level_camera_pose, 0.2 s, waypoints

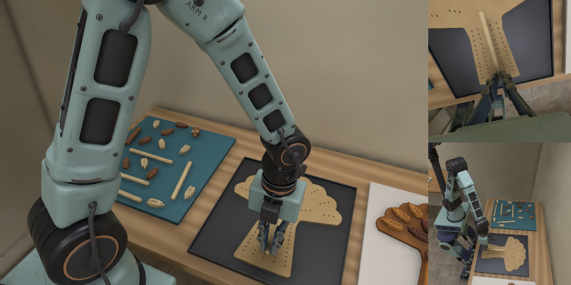R 115 609 439, 0 100 1, 91 0 -42, 12. Base. Camera 674, -1 60 80, 100 1 0
R529652360500600501591500458012 B500500500

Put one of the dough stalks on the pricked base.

R529652360501600501591500458011
